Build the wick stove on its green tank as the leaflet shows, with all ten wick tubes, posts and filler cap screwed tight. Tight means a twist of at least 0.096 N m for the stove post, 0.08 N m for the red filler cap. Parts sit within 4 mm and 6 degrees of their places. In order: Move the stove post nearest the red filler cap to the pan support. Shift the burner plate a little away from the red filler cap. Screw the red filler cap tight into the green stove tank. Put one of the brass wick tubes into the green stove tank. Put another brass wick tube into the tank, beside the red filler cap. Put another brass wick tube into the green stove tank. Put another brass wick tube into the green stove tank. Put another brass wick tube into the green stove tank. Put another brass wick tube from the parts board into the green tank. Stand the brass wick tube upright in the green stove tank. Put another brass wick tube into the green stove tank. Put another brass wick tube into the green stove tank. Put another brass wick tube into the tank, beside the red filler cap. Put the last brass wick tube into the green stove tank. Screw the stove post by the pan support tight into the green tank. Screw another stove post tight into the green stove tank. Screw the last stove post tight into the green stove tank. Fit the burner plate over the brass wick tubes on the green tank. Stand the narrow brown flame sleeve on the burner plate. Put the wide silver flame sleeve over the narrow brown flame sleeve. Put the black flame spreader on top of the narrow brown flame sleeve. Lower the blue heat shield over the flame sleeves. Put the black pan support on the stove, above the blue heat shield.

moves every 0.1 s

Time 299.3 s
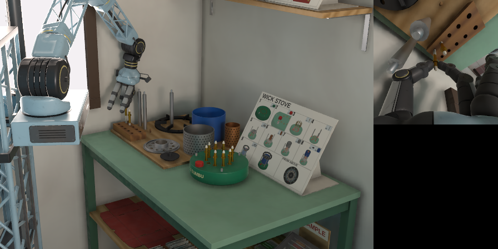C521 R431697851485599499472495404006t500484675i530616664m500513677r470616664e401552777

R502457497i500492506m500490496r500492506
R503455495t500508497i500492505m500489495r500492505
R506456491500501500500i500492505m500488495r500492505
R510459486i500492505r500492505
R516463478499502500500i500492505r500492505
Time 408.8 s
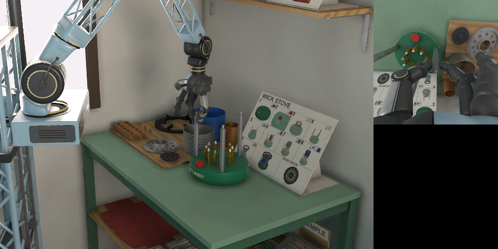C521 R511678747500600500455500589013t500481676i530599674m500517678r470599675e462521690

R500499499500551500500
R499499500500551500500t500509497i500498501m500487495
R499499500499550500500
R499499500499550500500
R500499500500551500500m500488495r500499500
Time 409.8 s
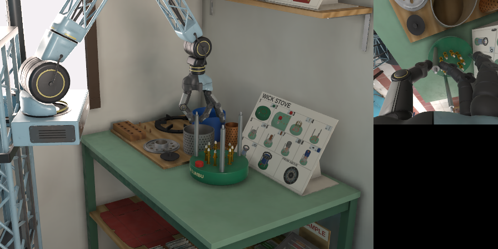C521 R511678747500600500600500510013t500481676i530595676m500517678r470595676e449518711

R499499500500550500500
R500499500500551500500
R500499500500551501500
R499499500499551501500
R499499500499551500500m500489496e486504525
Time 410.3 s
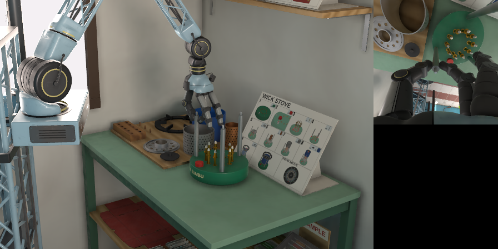C521 R511678747499600500565500424013t500481676i530595676m500517678r470595676e443519722

R499499500500550500500t500507498
R499499500500550500500t500506498m500491497
R500499500500551500500t500502499m500496499
R499499500499550500500t500500499m500500499
R499500500499533500500t500499500m500501500
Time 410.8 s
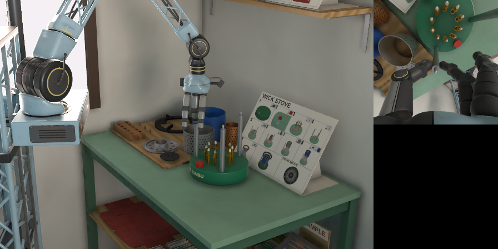C521 R511678747500600500474500403015t500480676i530595676m500518678r470595676e436522734

R500500500t500499500
R501500499500485500500t500499500m500501500
R500500499500462500500t500497500m500502500
R500500499500451500500t500494500i500508496m500506500r500509496
R500499500501448500500i500517491r500517491
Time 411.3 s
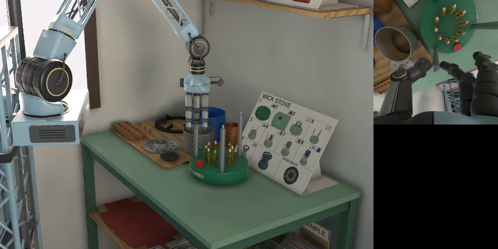C521 R511678747500600500509500400021t500477676i530597675m500521678r470597675e438521730

R500499500501448500500i500517490r500517490
R500499499500449500500i500516489r500516489
R500500500500450500500i500514490r500514490
R500500500500450500500i500511492r500511492
R500500499500449500500r500506495
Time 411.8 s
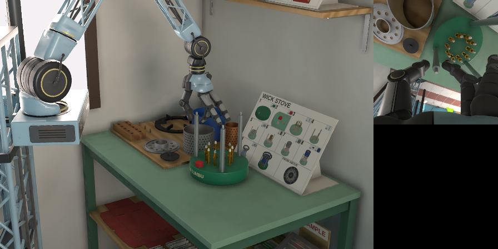C521 R511678747500600499588500452029t500473676i530622659m500525678r470623659e444518719

R500499499501449500500i500502498
R500499500501450500500r500502498
R500500500500450500500i500503497
R500500500500449500500
R500500500500450501500
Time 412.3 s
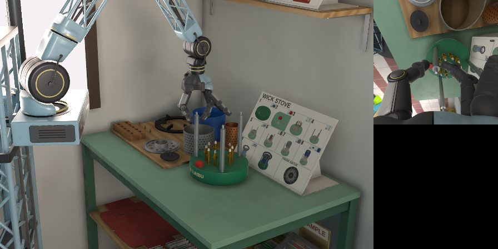C521 R511678747500600500589500545029t500473676i530622660m500525678r470623659e451518708

R500500499500450501500t500502500i500503497m500497500r500502498
R500500499500450500500t500505500m500495500
R500499500500453500500t500505500m500495500
R500499500500471500500t500505500i500503497m500494500
R500500500500490500500t500501500m500498500
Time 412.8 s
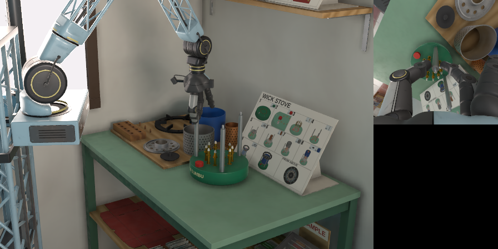C521 R512678747500600500527500596019t500478676i530621660m500520678r470622660e456519699

Rt500504499i500502498m500494498r500502498
Rt500508498i500499501m500489496r500498501
Rt500512496i500496503m500482493r500495504
R500501499t500519492i500495504m500472486r500495504
R500501500500504500500t500524488i500494505m500464480r500496503
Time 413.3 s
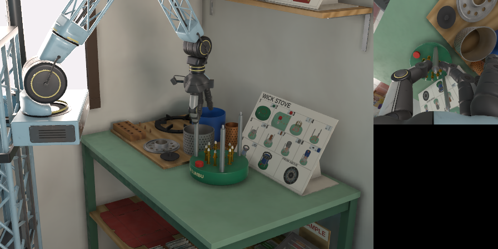C521 R511678747500600500526500597012t500481675i530617664m500516677r470614666e456519699

R500501500500521500500i500492506m500464480r500497502
R500500500500539500500t500524489m500463480r500497502
R500500500500548500500
R500500500500550500500
R500500499500549500500
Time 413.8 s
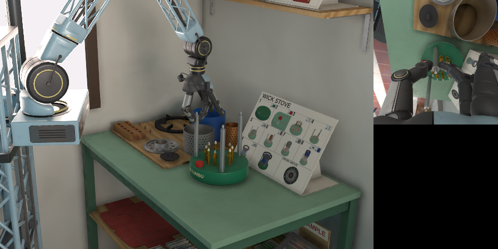C521 R511678747500600500581500558011t500482675i530607671m500516677r470606671e452518706

R500500500500549500500i500501499r500502499
R500500500500549500500
R500500500500549500500
R499500500500549500500
R499500500500549500500
